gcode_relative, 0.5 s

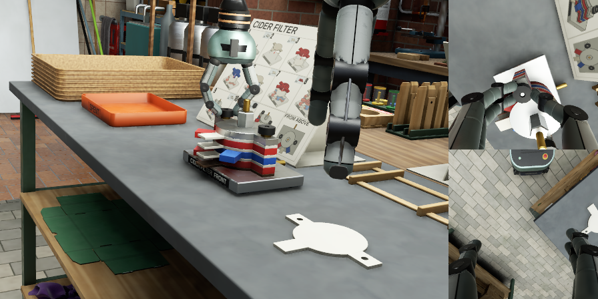R 600 -108 230, 0 0 -100, 0 100 0, 126, tips 0 -75 146, 12 74 147, -12 74 147. L 438 519 110, 0 0 -100, 97 23 0, 19, tips 0 19 144, 12 -17 145, -12 -18 145. Base. Camera 572 -516 317, -12 96 -27, 99 15 9

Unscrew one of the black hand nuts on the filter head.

T2 G91 G1 X-0.2 Y1.0 Z0.3 A-0.1 B0.1 C36.7 S2.8
T2 M100 (thumb) 0.0 -8.2 -6.1
T2 M100 (index) 0.0 6.7 -2.8
T2 M100 (middle) 0.0 6.9 -3.6
